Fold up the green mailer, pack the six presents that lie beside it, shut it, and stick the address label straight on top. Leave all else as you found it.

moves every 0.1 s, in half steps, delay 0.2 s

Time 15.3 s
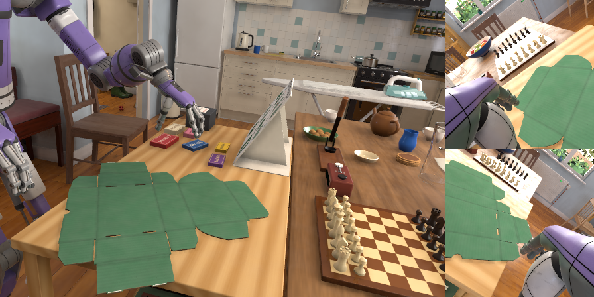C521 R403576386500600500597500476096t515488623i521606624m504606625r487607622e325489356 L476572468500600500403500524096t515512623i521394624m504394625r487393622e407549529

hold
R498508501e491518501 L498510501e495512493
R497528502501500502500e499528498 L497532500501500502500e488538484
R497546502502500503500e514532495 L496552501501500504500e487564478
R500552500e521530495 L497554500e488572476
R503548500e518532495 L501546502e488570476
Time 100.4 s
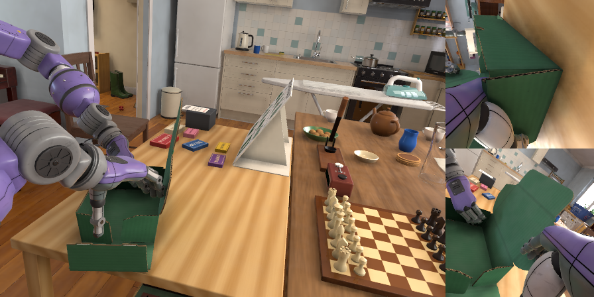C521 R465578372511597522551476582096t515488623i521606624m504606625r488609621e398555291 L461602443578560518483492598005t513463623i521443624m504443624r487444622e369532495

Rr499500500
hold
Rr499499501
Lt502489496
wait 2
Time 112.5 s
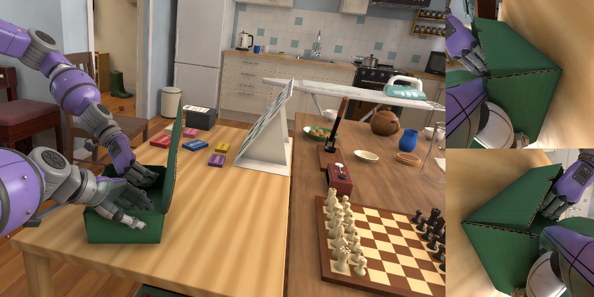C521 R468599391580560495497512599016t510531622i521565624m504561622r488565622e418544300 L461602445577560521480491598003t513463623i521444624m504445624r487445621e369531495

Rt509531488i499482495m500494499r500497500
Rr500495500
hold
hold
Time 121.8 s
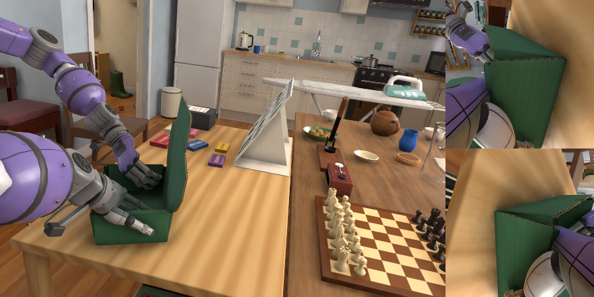C521 R470603393581557510463537585028t518524624i521568625m504567625r487564622e428529305 L464602444577563513485498599026t515475624i521432625m504436624r488438621e372530494

Rt498506499i500499500
Rt498505499m500501500
R504512501509502495500t498504499i501500500 L497502498500494500500t499489497i500504499m500502499
R512500502524504501500t498503499 L488502493503482500500t501476493i499511498m501506498
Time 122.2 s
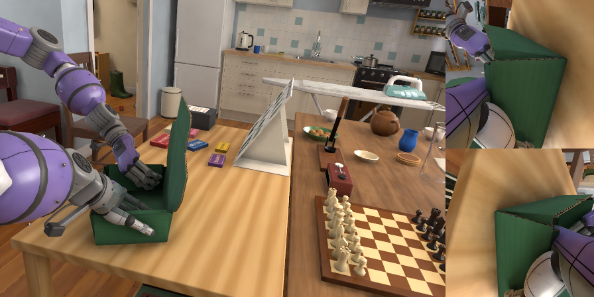C521 R470603393581557510463537585027t517525624i520568625m504566625r487564622e428529305 L464602444577563512485498599027t515475625i521431625m504436625r488438621e372530494

R514496501533508503500t498504499 L485502493506480499500t503465486i499518494m501509496
R509496502529512502500t499507499i500498500m500499500 L491500495507486501500t504466486i499516495
R503498502523516503500t499510498i499496499 L497500495503494500500t504467485i500513496m500507498r500503500
R503498502522518505500t500511498i499495499m500498500 L497500495
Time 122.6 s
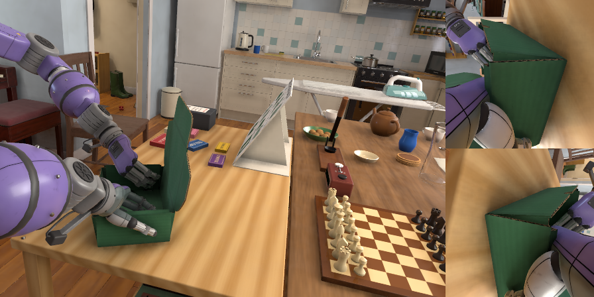C521 R472602393579559516465521591028t517524624i521568625m504567625r487564622e426532302 L462602444575562523474495596011t515467623i520441623m505442623r488438621e368534495

R502502504520516503500t501509498i500497499 L497498495t504469486i500511496m500507498r500504500
R500508503516512502500t501506499i500499500m500500499 L497498498498504499500m500507498r500503500
R499510504509508502500t501503500i500501500m500501500 L497498498496508499500
Rt502501500i500502500m500502500 L497498498494510498500m500507497
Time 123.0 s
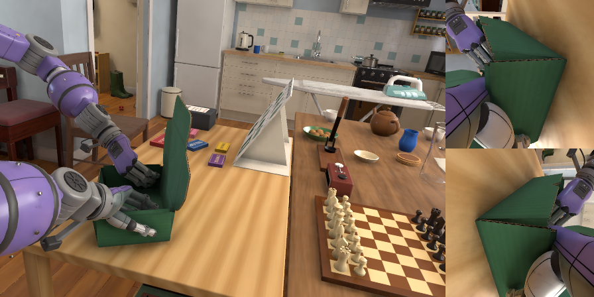C521 R472602393578560517475506597023t515527624i521566625m504565625r487564622e420539298 L461602445574562526472494596006t514465623i521443623m504444623r488441621e367535495

R500508503501504498500i500502500m500502501 L497498498494508498500
Rt501500500i500502500 L498500496495506496500t504469485
hold
Rt501501500i500499500
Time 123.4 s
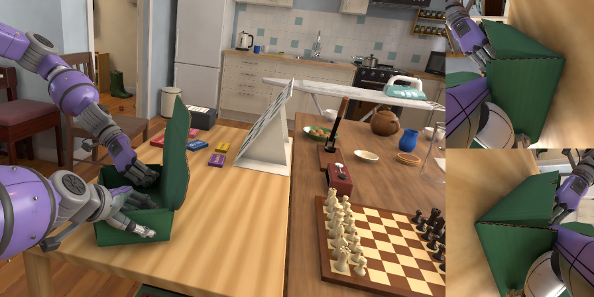C521 R472602393577561517477503597026t516526624i521568625m504567625r487564622e418541298 L461602445574563522474496597006t514465623i521443623m504444623r488443621e367533495

Rt502502500i500498500 Lm501507496
Rt502504500i500497500m500499500
hold
Rt501502500i500499500
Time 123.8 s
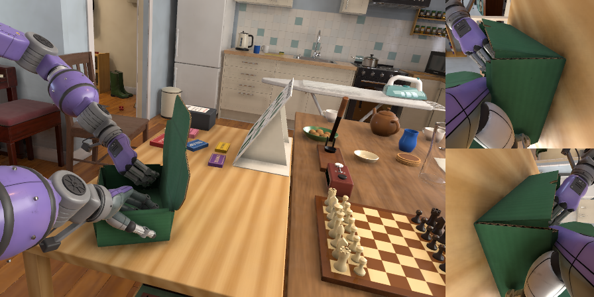C521 R472602393577561517477503597026t516526624i521568625m504567625r487564622e418541298 L461602445574563522474496597006t514465623i521443623m504444623r488443621e367534495

Rt501500500i500501500m500501500
Rt500499500 Lm500508496
Ri500501500 L493502492498504493500
R500506503501502496500i500501500 L486506489497500490500i499509497
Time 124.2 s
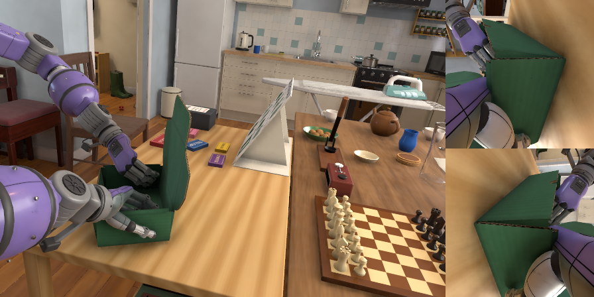C521 R472602393577561517477503597026t517526624i521568625m504567625r487564622e418541298 L461602445574563522474496597006t514465623i521443623m504444623r488443621e367533495

Rt499500500 L486508489497498490500
L487512490
Rt500501500i500499500 L492514491
Rt501502500i500498500 Li500511495m501505498
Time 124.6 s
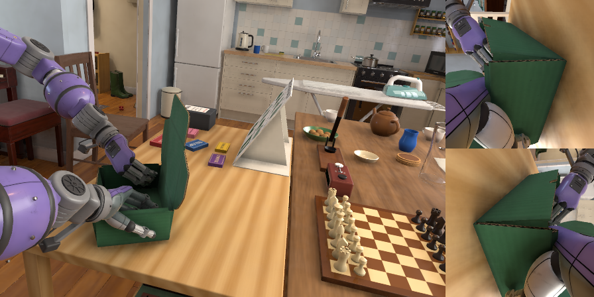C521 R472602393577561517476503597028t516525624i521570625m504567625r487564622e418541298 L460602445575562525471498596006t514465623i520444623m504445623r488443621e364537495

hold
hold
Rt501500500i500499500 L493510489t505469485m500506497
Rt500499500i500501500 L493506489499504494500t505474489i499507497m500504498
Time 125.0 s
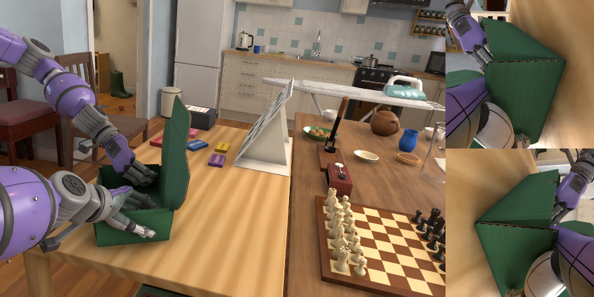C521 R472602393577561517477503597027t516526624i521569625m504567625r487564622e418541298 L460602445574562524471498596006t514465623i521445623m505445624r488443621e364537495

L495502491t504478491i499505498m500503499
L496504492492514488500t503481493i499503499m500502499
Ri500499500 L494508495484524485500t503483494i500502499m500501499
Rt501502500i500498500 L492514497487522487500t502483494i500501499
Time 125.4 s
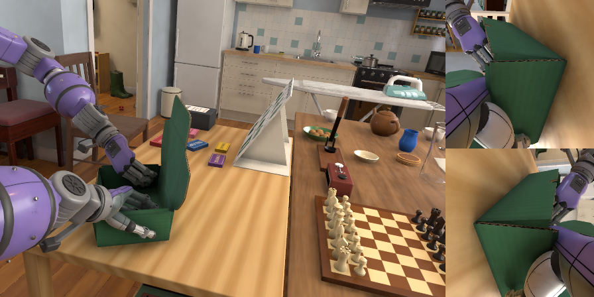C521 R472602393577561517476503597029t516525624i521570625m504567625r487564622e418541298 L460602445574563524471498596007t514466623i521444623m504444624r488443621e364536495

Ri500497500 L493522499493516489500t501482494i500500499m500499501
L493526499500506490500t501482494i500501500m500500501
Ri500499500 L496530499507498491500i500501500
L497532498510494490500t502482495m500500499
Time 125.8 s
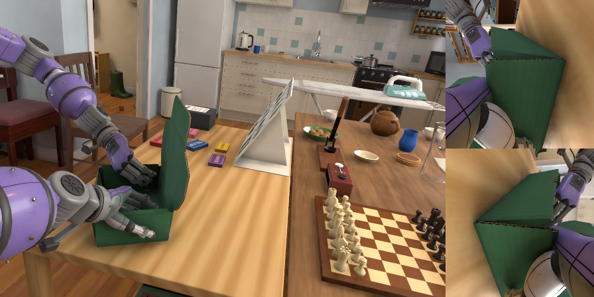C521 R472602393577561517477503597027t516526624i521569626m504567625r487564622e418541298 L460601444578562513479506598013t515472625i521443623m504444624r488443621e363536496

Rt500499500 L498532496513492490500
Rt499499500i500501500 L499524494507496491500t503485496
L501516493503500492500t503485496i500502500m500502500r500502500
hold
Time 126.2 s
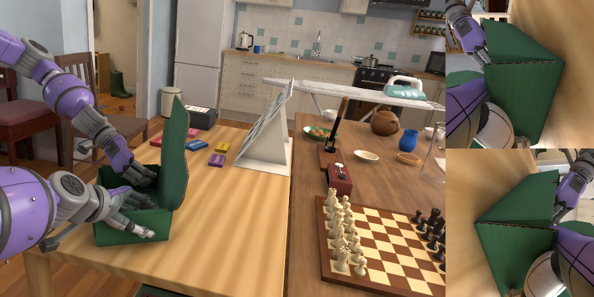C521 R472602393577561517477503597028t516525624i521569626m504567625r487564622e418541298 L459602445574562524471498596009t513467624i521443623m504444623r488443621e363538495

L501514493t504486496
L499514494500504490500
hold
hold
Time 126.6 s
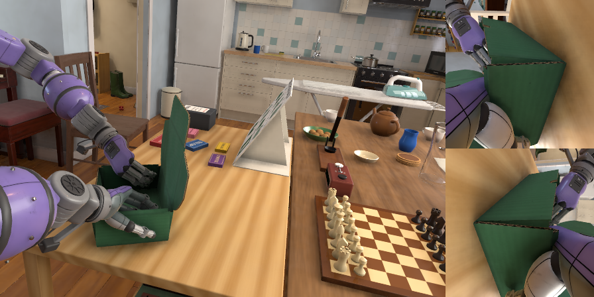C521 R471602393577561517477503597029t516525624i521570626m504567625r487564622e418541298 L459602445574562524470498595008t513467624i521444623m504445624r488445621e363538495

L501508496504500495500t504482494i500502499m500502499
L502502497505498497500t505471488i500508497m500505498
L502502497t506466484i499512495m500507497
L502502497501500496500t506466483i499513494m500509496
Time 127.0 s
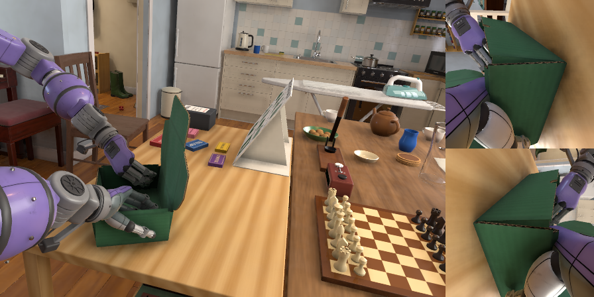C521 R472602393577561517477503597029t516525624i521570626m504567625r487564622e418541298 L459602445574563526470497595006t513466624i521445623m504445624r488445621e364538495

Lr500503500
Lt505467484r500505498
Lr501506498
Lm501509496
hold
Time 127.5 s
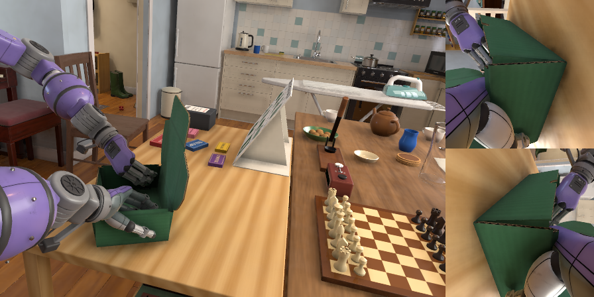C521 R472602393578561517477503597029t516525624i521571626m504567625r487564622e418541298 L460602445574562527469496595004t514464624i520446623m503446624r488446622e364538495

hold
L498504496492512494500t504472487i500509496m501507496r500504498
L497504495485522490500t503476490i500507497m501506497
L495508496483524489500t502478491i500504498m501505498r500503499
L494512501487520490500t501478493i500501500m500502500r500501500
L494518501493516489500t501478493i500498501m500500501r500499501
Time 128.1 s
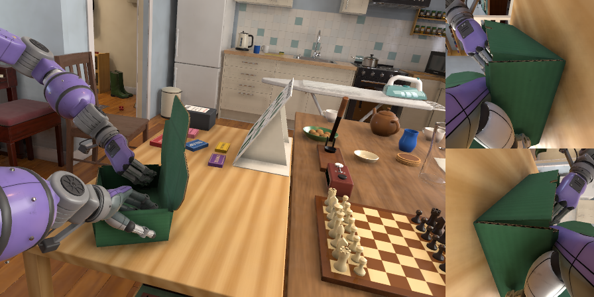C521 R472602393578561517477502597029t516525624i521571626m504567625r487564622e418541298 L460602445576562519475501597004t514467624i521448622m504447623r488447621e363537495

L496522502497510490500t500478493
L496526502503502490500t503478493i500501500m500501499r500501500
L498530499507496491500
L500532497513494490500t503480494
